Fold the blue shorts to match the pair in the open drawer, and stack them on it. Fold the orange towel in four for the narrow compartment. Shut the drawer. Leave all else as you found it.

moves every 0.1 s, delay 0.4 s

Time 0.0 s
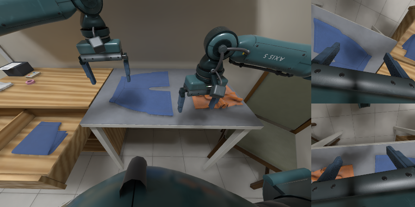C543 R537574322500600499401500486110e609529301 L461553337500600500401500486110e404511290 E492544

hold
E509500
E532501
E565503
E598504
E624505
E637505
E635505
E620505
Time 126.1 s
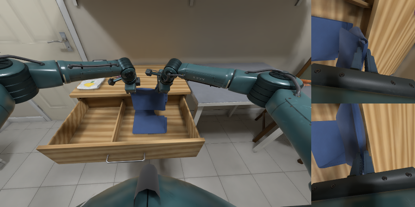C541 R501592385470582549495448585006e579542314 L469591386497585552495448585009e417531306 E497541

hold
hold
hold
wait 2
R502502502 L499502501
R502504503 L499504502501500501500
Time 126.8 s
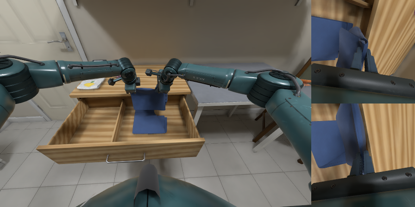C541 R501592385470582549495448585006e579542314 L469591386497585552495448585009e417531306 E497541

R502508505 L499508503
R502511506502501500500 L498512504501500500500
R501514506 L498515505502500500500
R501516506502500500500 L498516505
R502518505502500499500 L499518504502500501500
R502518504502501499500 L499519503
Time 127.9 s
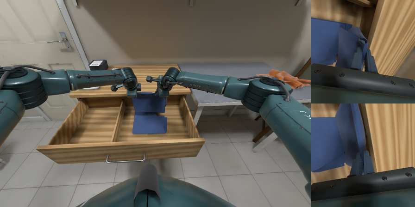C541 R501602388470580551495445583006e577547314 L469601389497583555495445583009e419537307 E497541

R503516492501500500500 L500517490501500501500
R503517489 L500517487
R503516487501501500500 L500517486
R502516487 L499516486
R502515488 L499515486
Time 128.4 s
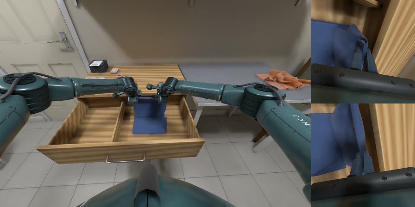C541 R501611387470579553495443582006e577552314 L469610388497582557495443582009e419541307 E497541

R502514488 L500515487
R503514487 L500514487499500500500
R503514487 L500513486
R503513487499500499500 L500513485499500500500
R503513486498500499500 L500513485498500500500e498502499
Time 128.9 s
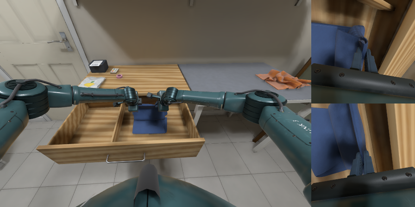C541 R501619380470578554496442581006e580556312 L469619381497581558495442581009e417544306 E497541

R503512486 L500512485
R502512485498501500500 L500511485498500500500
R502512485 L500512484
R503512486498500499500 L500512485498500501500
R503512486498500499500 L500512484497500500500
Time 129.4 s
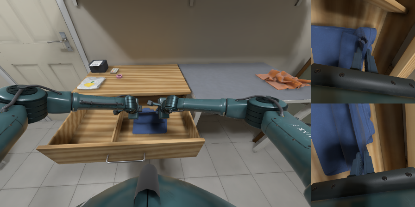C541 R502626373470579553495443582006e582560310 L470626374497582557495443582009e415547305 E497541

R502511486498501499500 L500511484497500500500
R502511485497501499500 L500510484497500500500
R502511485497500499500 L500510485497499500500
R502510486497500500500e503501499 L500509486497500500500
R502508488497500500500 L500508488497500500500
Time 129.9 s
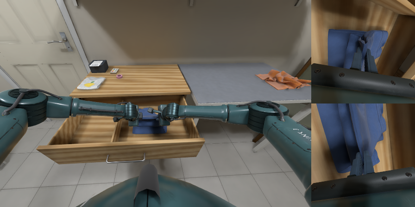C541 R502632364470581550495446584006e584564308 L471632366497584554495446584009e414550305 E497541

R502506490 L500506490
R503505493498501499500 L500504492498500500500e500499500
R502504496 L500503495e501496501
Le502499501
hold
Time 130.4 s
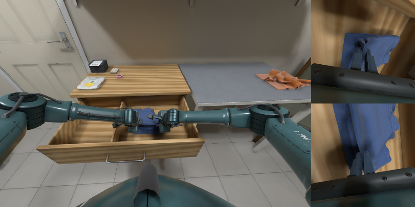C541 R503637357470584546495450587006e586565307 L471637358498587549495451587009e412552304 E497541

hold
R501501500
hold
hold
hold
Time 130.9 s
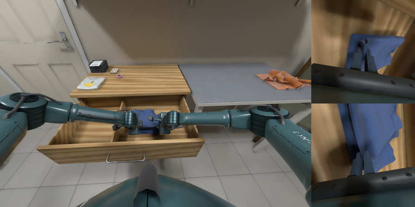C541 R503639354470584545495452588006e586566307 L471638356498588548495452588009e413552304 E497541

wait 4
R501502501 L499501500
R501504501500500499512 L499503500500500500510
R501504500 L499503500500500500509
R501502500500500500520 L500502501500500500515
R500500499 L501500500
R500500498500500500509 L501499498500500500516
R500499498
R500498497 L500499498
R500496497499500500500 L500496497499500500500
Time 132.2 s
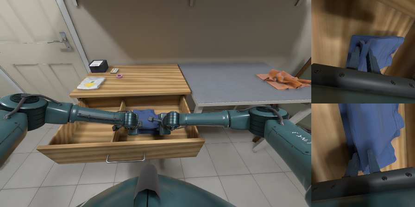C541 R503640355471585545495452588027e586566307 L471639356497588548494452588020e412553304 E497541

R500494496497500500503 L501493496497500500500
R500489494495500500500 L501488494495500500500
R500484492493500500500 L500484491493500500504
R500479491492500499500 L500480491492500500500
R501476493492500499500 L500477493492500500500
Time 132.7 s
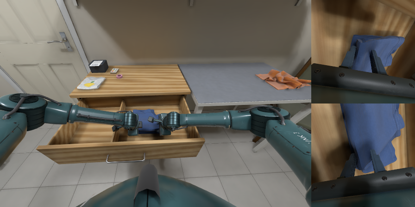C541 R503639353471585544495453588036e587566306 L471638354497588547494453588036e412552303 E497541

R501475495492500500500 L500475496493500499500
R502475497493500500500 L498475498493500499500
R503474498494500500500 L497474499493500500500
R504474498494500499500e502492501 L495474500494500500500e497482498
R506474499494500499500e503482502 L495474500494500500500
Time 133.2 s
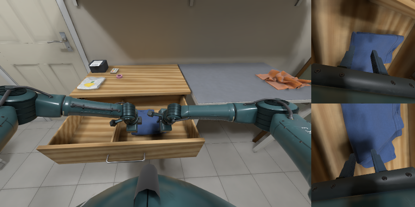C541 R504631350471589535495463593039e588559308 L471630351498593537495463593040e410545303 E497541

R507474499494500500500e505480501 L493474500495500500500
R507474500495500500500 L493474500496500500500
R507476499496500499503 L493475500496500500500
R508475499497500499500 L493476500496500500500
R508475499497500499500 L492475500497500500500
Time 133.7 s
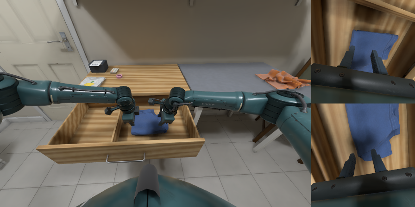C541 R506615348472593522494475597039e590551309 L469615350499597524494476597040e407536302 E497541

R509476499497500498500 L491476500497500500500
R510476499497500498500 L491476500497500500503
R512477499497501497500 L490476500497499500500
R513477499498501496503 L489476500498499500500
R514477499498500496500 L488476500498500500500
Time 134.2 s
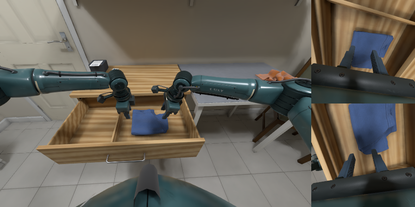C541 R510602348473595515494483598042e593544308 L465601349499598517495483598040e404531300 E497541

R515477498498500496503 L487476500498500500504
R515477498498501495500 L487477500498500500500e494488493
R515478498499501495500 L487478500
R515480499499501495500 L487480500499500500500
R514483499499501496500 L489482499499500500503
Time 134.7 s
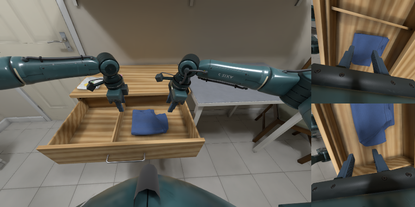C541 R516589347479597511494487599045e595537307 L460588349499599513494487599043e400526297 E497541

R509488499500500497500 L492488500
R506493499500500498503 L495492500
L497496500
R501499500
hold
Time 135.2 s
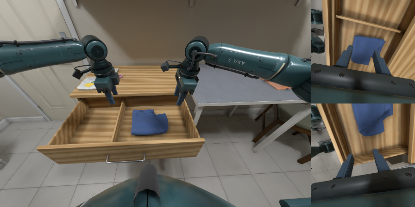C541 R525578347487599509495490599048e597531305 L453576349500599510494490599050e397521293 E497541

hold
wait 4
B500498500
B500495500
B500492500
B500489500
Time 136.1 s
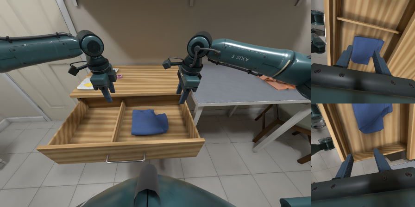C541 R526576346489599509494490599051e598530305 L451574349500599510494490599050e396520292 E497541

B500486500
B500483500
B500480500
B500477500
B500475500
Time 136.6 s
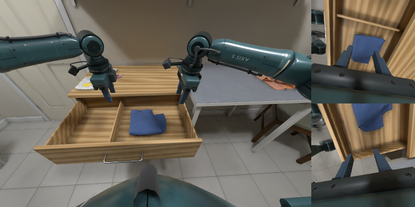C541 R526576346489599509494490599051e597530305 L451574349500599510494490599050e396520292 E497541

B500473500
B500471500
B500468500
B500466500
B500465501
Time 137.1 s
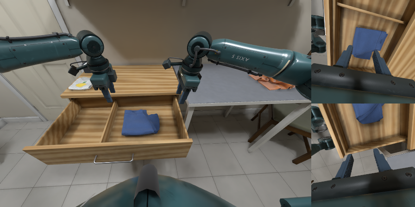C541 R526576346489599509494490599051e596530305 L451574349500599510494490599050e395520292 E497541

B500464501
B500462500
B500461500
B500461500
B500461500
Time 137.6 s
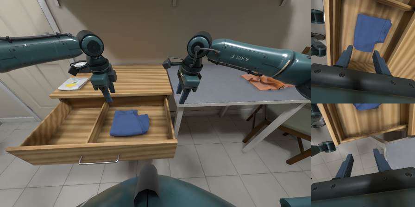C541 R526576346489599509494490599051e598530305 L451574349500599510494490599050e396520292 E497541

B500461500
B500461500
B500461500
B500462500
B500463500
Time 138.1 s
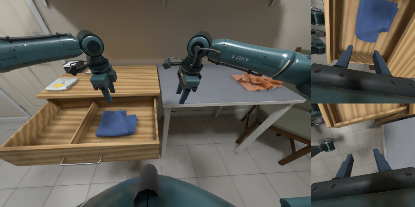C541 R526576346489599509494490599051e598530305 L451574349500599510494490599050e396520292 E497541

B500464500
B500466501
B500468501
B500470500
B500472500
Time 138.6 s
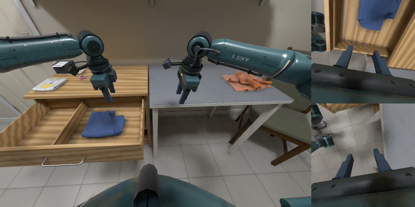C541 R526576346489599509494490599051e596530305 L451574349500599510494490599050e394520292 E497541

B500474500
B500476500
B500479500
B500482500
B500485500
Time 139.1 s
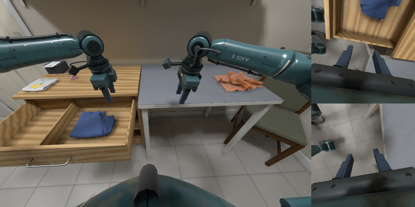C541 R526576346489599509494490599051e596530305 L451574349499599510494490599050e395520292 E497541

B500488500
B500491500
B500494500
hold
B501498500
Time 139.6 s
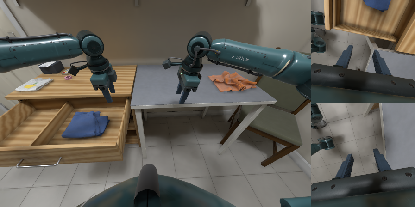C541 R526576346489599509494490599051e597530305 L451574349499599510494490599050e395520292 E497541

B502497500
B503494500
B504490500
B506487500
B508484500
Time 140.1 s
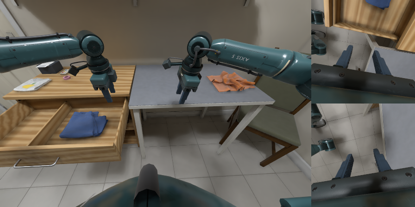C541 R526576346489599509494490599051e598530305 L451574349500599510494490599050e396520292 E497541

B509482501
B510479501
B512477500
B513474500
B514472501
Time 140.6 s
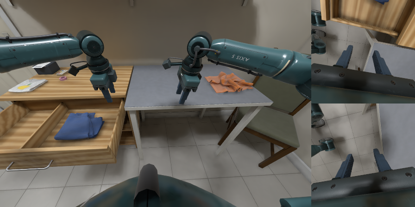C541 R526576346489599509494490599051e597530304 L451574349500599510494490599050e395520292 E497541

B514470501
B515468500
B516467500
B518465501
B518463501
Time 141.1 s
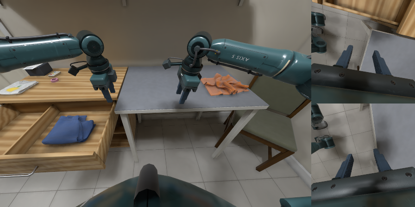C541 R526576346489599509494490599051e598530305 L451574349500599510494490599050e396520292 E497541

B518462501
B519462500
B519462500
B520461501
R500500500 B520460501
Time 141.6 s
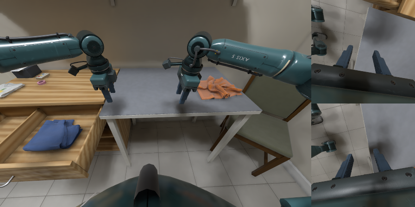C541 R526576346489599509494490599051e596530304 L451574349500599510494490599050e394520291 E497541

B520460501
B519461501
B519461501
B518462500
B518463500
